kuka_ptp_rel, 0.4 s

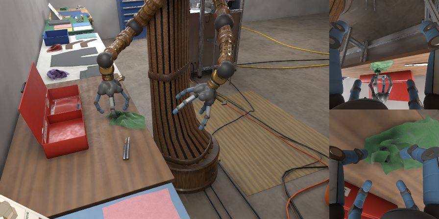R joints 12 -50 67 107 45 -84 -24, -163 -614 922, 0 0 -100, 64 -76 0, 102, tips 0 -61 179, 60 0 179, 0 60 179, -60 0 179. L joints -54 48 -37 34 63 -77 -139, 244 -494 943, -53 -20 -82, 79 -46 -40, 195, tips 0 109 179, 110 0 179, 0 -110 179, -110 0 179. Torso joints 602. Base. Camera 654 -1505 1599, -42 75 -51, 88 47 -3

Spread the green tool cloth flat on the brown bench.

R: PTP_REL {A1 0.98, A2 2.20, A3 0.71, A4 -3.73, A5 -1.34, A6 1.17, A7 3.79}
R: GRIP(77.7)
R: SET_thumb({thumb_x 0.0, thumb_y 9.2, thumb_z 0.3})
R: SET_index({index_x -8.5, index_y 0.0, index_z 0.3})
R: SET_middle({middle_x 0.0, middle_y -8.3, middle_z 0.3})
R: SET_ring({ring_x 7.9, ring_y 0.0, ring_z 0.8})
L: PTP_REL {A1 -0.03, A2 0.03, A3 0.01, A4 -0.08, A5 0.02, A6 0.02, A7 -0.03}
